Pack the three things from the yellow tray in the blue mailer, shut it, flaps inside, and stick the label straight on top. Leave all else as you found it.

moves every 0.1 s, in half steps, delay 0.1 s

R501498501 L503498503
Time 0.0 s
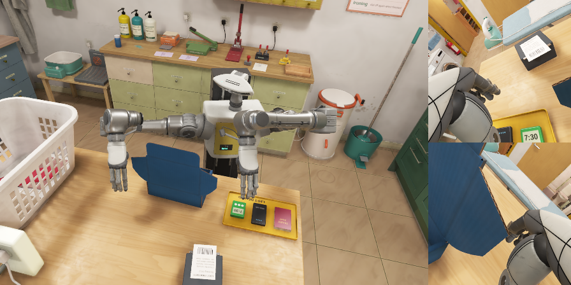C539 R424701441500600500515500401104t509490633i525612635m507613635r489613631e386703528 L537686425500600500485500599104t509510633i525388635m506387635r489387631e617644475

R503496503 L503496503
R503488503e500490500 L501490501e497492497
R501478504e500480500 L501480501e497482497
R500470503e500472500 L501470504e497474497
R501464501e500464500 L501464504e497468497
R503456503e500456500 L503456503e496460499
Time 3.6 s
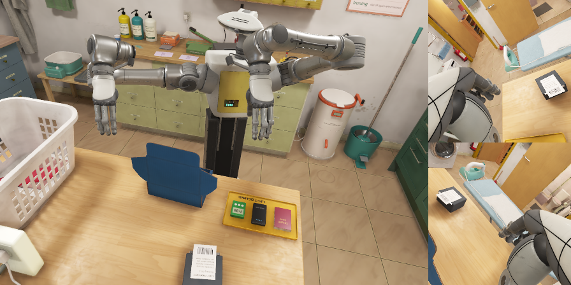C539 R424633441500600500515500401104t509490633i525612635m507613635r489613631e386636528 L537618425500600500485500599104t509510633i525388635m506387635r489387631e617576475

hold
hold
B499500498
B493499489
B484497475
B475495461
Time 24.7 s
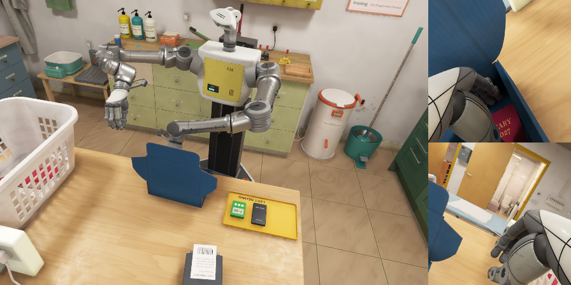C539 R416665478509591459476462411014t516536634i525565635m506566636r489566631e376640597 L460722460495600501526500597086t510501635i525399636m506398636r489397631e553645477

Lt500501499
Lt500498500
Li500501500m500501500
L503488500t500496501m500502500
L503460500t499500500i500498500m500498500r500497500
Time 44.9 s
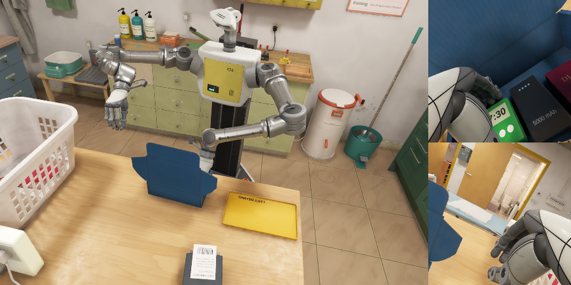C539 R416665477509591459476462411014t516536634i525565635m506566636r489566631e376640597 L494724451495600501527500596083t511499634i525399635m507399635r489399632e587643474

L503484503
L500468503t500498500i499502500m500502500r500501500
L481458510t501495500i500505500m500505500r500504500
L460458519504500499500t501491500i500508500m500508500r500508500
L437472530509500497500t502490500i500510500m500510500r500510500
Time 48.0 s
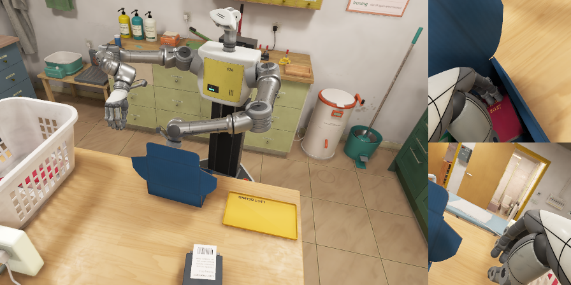C539 R416665477509591459476462411014t516536634i525565635m506566636r489566631e376640596 L461719464500599517527484595076t511494634i525404636m506400635r489404631e554645477

L503436500t501496500i500504500m500506500r500505500
L506424500t501492500i500507500m500510499r500508500
L516424499497500503500t502490500i500510500m500511499r500511500
L530430491493500504500t502489500i500511500m500511500r500511500
L546444484487500507500t502490500i500511500m500510500r500511500
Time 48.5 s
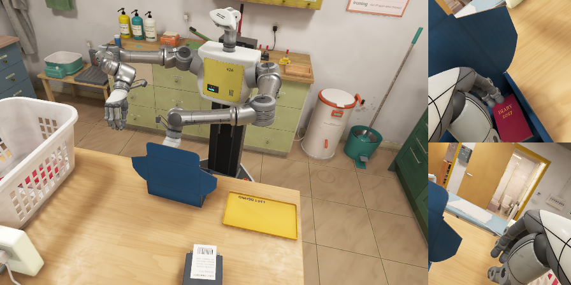C539 R416665477509591459476462411014t516536634i525565635m506566636r489566631e376640597 L462704463499599517527484595062t512487634i525411636m506408635r489412631e557635477

L555452480484500510500t501491500i500511500m500511500r500511500
L561458477484500510500t501491500i500511500m500511500r500511500
L563458478484500510500t501491500i500511500m500511500r500511500
L563458478484500510500t501491500i500506500m500511500r500505500
R504498499 L561458477484500510500t501492501i500506500m500506500r500505500
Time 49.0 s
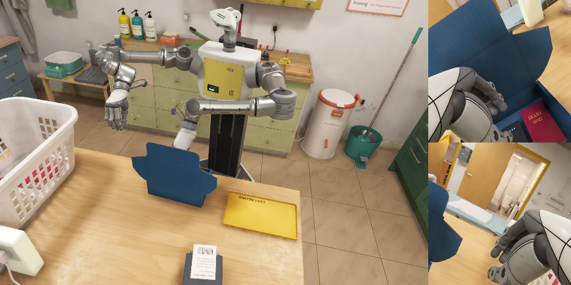C539 R416665477509591459476462411014t516536634i525565635m506566636r489566631e376640597 L476691457491600503528500596030t515472634i525428636m506425636r489429631e575627475

R517500483 L561458477484498510500t500497500i500504500m500506500
R533500465 L561458477484498510500t501497500m500504500
R542502454500502500500 L563460476484500510500t500495498i500504499m500503499
R543500453 L564460477484500510500t500499500i500501500m500501500
R543500455500502500500 L563460478483500508500m500501500
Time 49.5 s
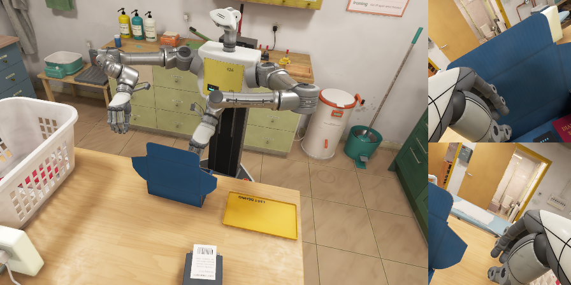C539 R421666471509591459476463411014t516536634i525565635m506566636r489566631e377642588 L492680450481597488527517595013t516464634i525435636m506434635r489434631e595621478

R542500457 L560458478481500510500t500501501i500499500
R540502455 L553460471483500511500
R539500454500502500500 L546466461483498511500
R540500455 L526476455489498505500
R540502455 L505484453
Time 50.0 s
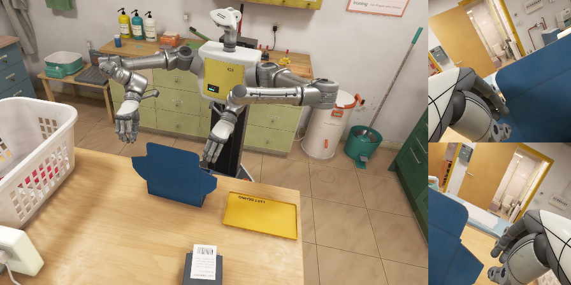C539 R432666458509591460474463411014t516536634i525565635m506566636r489566631e384645571 L506669441472592472524535591013t516464635i525435635m506435635r489434631e613619483

R537502455 L488490453499500501500
R537500458500502500500 L481496454
R524500474 L486498471
hold
hold
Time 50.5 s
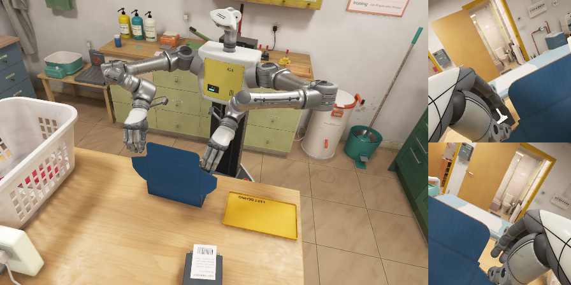C539 R441667446509592461473464411014t516536634i525565635m506566636r489566631e391645558 L504667429471591470523537590013t516464635i525435635m506435635r489434631e611620482

hold
hold
hold
hold
R501500501 L499498501
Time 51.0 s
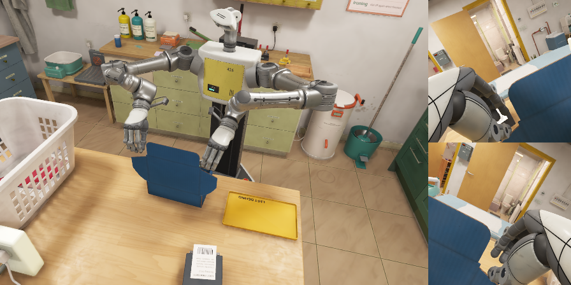C539 R441667446509591460473464411014t516536634i525565635m506566636r489566631e391646558 L504667429471591470523537590013t516464635i525435635m506435635r489434631e611620482

R501498501
hold
hold
hold
R506514503499500499500 L496514504
R510528502499502499500 L493530507501500499500
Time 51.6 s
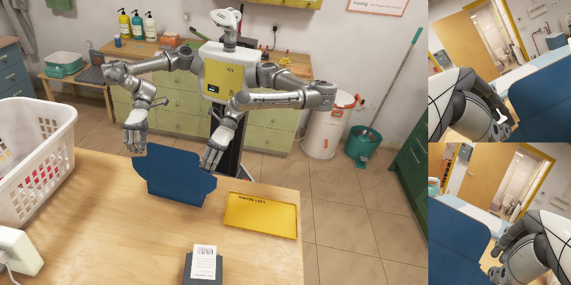C539 R441667446509591460473464411014t516536634i525565635m506566636r489566631e391646558 L504667429471591470523537590013t516464635i525435635m506435635r489434631e611620482

R510536502 L491536506
R510532502500506497500 L493532504501496501500
R503520500503530486500 L499520501510472510500
R496506499506554475500 L504506496518446519500
R496500504506568466500 L508502500524432524500
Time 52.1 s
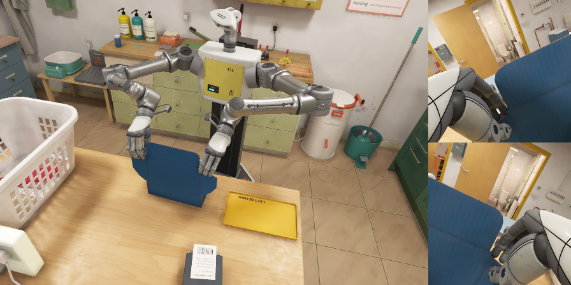C539 R443675446509591460463466414014t516536634i525565635m506566636r489566631e393650556 L502675429471591471514534593013t516464635i525435635m506435635r489434631e607624480

R498502513508574462500 L508502509526426527500
R504502518509572461500e540514455 L507504516528428529500
R507504521511568459500i500499500m500498500e539508460 L505506523529432530500t500499500i500501500m500502500
R508508523512562455500i500496500m500495500e527488471 L505508526532438533500i500505500m500505500
R510508524511558451500m500495500e517484480 L504508527535442536500m500505500
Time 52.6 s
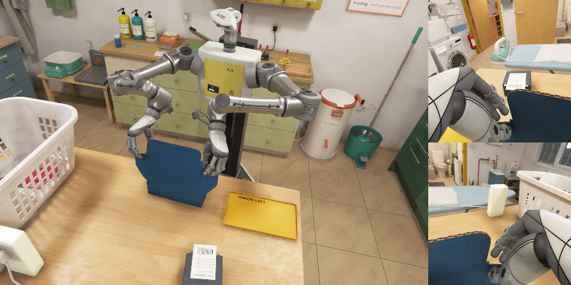C539 R443676449516590458411495454015t516534635i525565635m506565636r489569632e402652545 L504676431465590474449506586014t516466635i525435635m506435635r489431632e595628476

R512510524512554449500i500495500m500494500r500497499e513490487 L501512527539446537500i500505500m500505500r500503499e490530496
R515510521515550446500i500495500m500494500e511504489 L500512525539450537500i500505500m500505500
R515510519518548444500i500495500m500499500e510504490 L498510524542452537500i500505500m500500499
R517512517521548444500i500495500r500498499e509496492 L495512521547450538500t501490497i499503498m500503498
R515508513529554447500t501509498i499497499m500495498r500498499e513478487 L493508518553444532500t502481494i498506496m499507496r500503499
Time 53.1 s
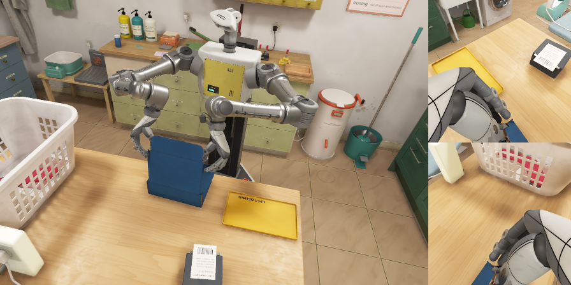C539 R447679454537582456409542503009t516535635i525558635m507561637r489568632e404651543 L504679438446582482421459546008t516465635i525443636m507439637r489432632e593636475

R515506510529556452500t502517495i498494497m499490496r500498499e514474486 L493506518549444525500t503475491i498508495m499510496r500504499
R514508520506534475500t502519494i498494496e489488511 L498512527518466519500t502477491
R512516536479510498500t502519493i499493496m499489495e461508538 L506520538484490515500t502478492
R513528548459500509500t502520493i499492497r500499500 L513530551460500514500t502477491r500502500
R515538553450498515500t502521493m499489495 L515540555452502513500t502477491i498507497
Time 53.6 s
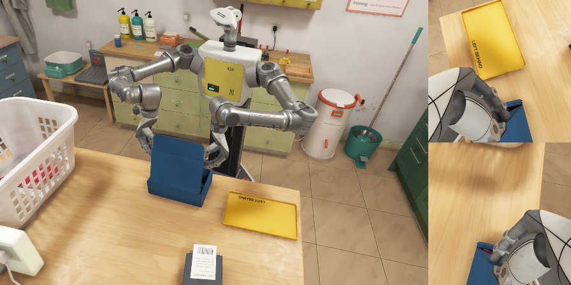C539 R450682458543573447432565534006t516537634i524555634m507562637r489565631e401647546 L503681443435573478424435507005t516462634i525445633m507438636r489437631e596643475

R512544550447496515500t502522492 L513548551447504515500t502477491
R512550547447496515500t502523492i498492496r500499500 L513554545447504515500t502477491r500502500
R511554540449496516500t502523492 L511556540447504515500t502477492
R509554533449496516500t502523492m500489495r500499500 L511556534449504513500t502477492
R508546526456498515500t502523492r500499500 L509548527456504509500t502477492r500502499
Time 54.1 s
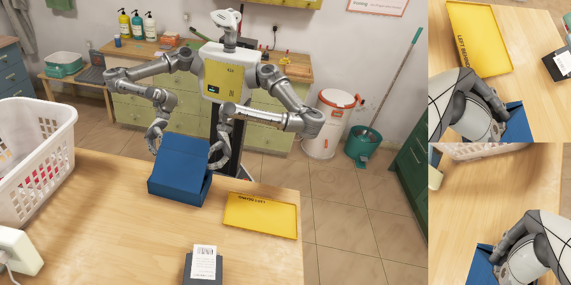C539 R453692470535546418421561500005t516536634i524555634m506561637r489564631e390657561 L506692455427546449433439542005t516462634i524445633m506438636r489439631e607651478

R507538521464498512500t501517494i499494497m500491496 L505540520464502509500t501482494i499505498m500507497r500501500
R508528514474498508500t500506498i500498499m499497499e500498503 L503528514474502508500t500494498i500502499m500503499e494522503
R504516510483498505500t500499500i500499500m499501500r500501500e502442482 L503518511484502504500t500501500i500500499m500499500r500499500e492496497
R501502504493498504500i499500500r500502500e500442480 L503504506490502498500i500500499r500499500e490486496
R500494500500496506500t500499500i500500499m500502500r500503500 L501494501496502496500t500501500i499500500m500499500r500498500
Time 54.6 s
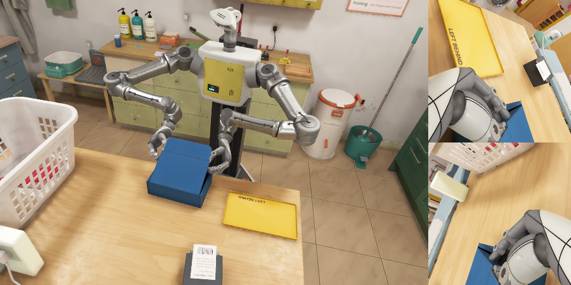C539 R455700474532523408415549482007t516536634i524557634m507561637r489563630e389661563 L507700459424524440437451560006t516463634i524444634m507438636r489440631e605659478

R499482496506496509500t500499500i500500499m500501500 L499482496500504492500t500501500i500499500m500498500r500498500
R497474491511496509500t500497500i500502500m500503500r500504500 L497474491504504487500t500503500i500497501m500496500r500496500
R496464484517496509500t499493500i500510501m500508499r500507500 L495464486510504485500t499506500i500490501m500491499r500494500
R496460482521496507500t499493500i500516501m500511499r500509501 L495462483514504483500t499508500i501484501m500490499r500489500
R496462482521496505500t499496500i501513501m500509498r500506501 L496464482516506485500t498510500i501484501m500490499r500487500
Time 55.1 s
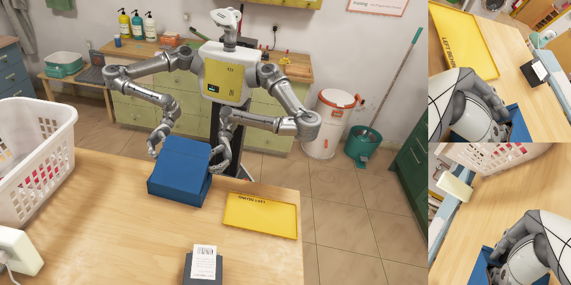C539 R454696472533531411412544482015t516532634i524560634m506567637r489569630e389651561 L507696457425532442434456561015t516467634i524439634m507433636r489434631e604652477

R495466486518496502500i501506500m500502499r500502501 L497466486514504489500t498511500i501487501m500491500r500485500
R498464507511498500500t500501500i501500500r500499500 L506464506507502493500t498511500i500489501m500490500r500489500
R500460531t501504500e494464511 L518464522t498511499i500489500m500490500r500491500
R501448547t501506500i500497500m500496500r500495500 L544468511t498511500i500489500m500489500r500491500
R503438555500496503500i500496500m500495500 L567474488501502501500t498511500i500489500m500489500r500490500
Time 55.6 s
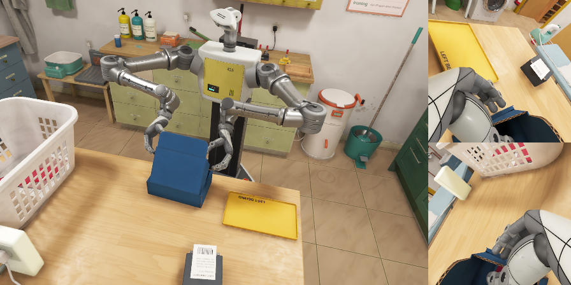C539 R453687472535543417412545486027t515529634i525572635m506573635r489574631e389640561 L508687456427544448432456559050t513483634i525417636m507416635r489415631e606642478

R526444561505486517500t501504500m500495500r500495500 L568468467508512503500t498511500i500489500m500489500r500489500
R553454563508474531500t501504500i500496500m500495500r500495500 L557458456517524503500t499506500
R571462553511468540500i500496500m500495500r500495500 L539446448524538505500
R577466537511466543500t501504500i500496500m500495500r500495500 L524438444530548508500
R569470514512464544500t501504500i500496500m500495500r500495500 L511436439531552509500
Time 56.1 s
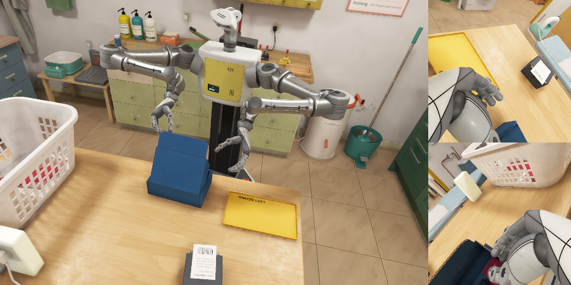C539 R462674488538554425408528474013t516537634i525566635m506566635r489566631e390627562 L522678448419548466443448563077t511496634i525403635m507403635r489402631e631632490

R555474494513464543500i500496500m500495500r500495500 L501446438530550510500
R544476479512464541500t501504500i500496500m500495500r500495500 L480472442527546510500
R541474471511464543500t501504500i500496500m500495500r500495500e543448472 L460500447522540509500
R543474467511464543500i500496500m500495500r500496500e546450472 L440534461515528507500
R544472463512464541500t501504500i500495500m500497500 L430558473510516504500
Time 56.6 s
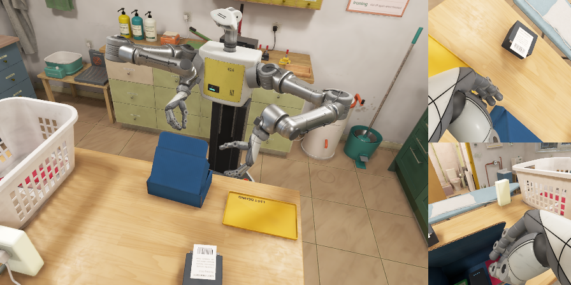C539 R477668486533577445416496445001t517542634i525560635m506558635r489558632e402613551 L520668434412544516475427564077t511496634i525403635m507402635r489402631e631635489

R546470461512466541500t500500499i500499500m500499500 L427570482506512503500
R547470460511464543500t500506498i499497499m500498499 L425572486506510503500
R547472457511464543500t501514495i498493497m500495498 L427576488506508503500
R547472457511464543500t502522492i498488495m499493497 L425576486504508501500
R547472457509464541500t501513495i499493497m500496498 L427574488506510500500
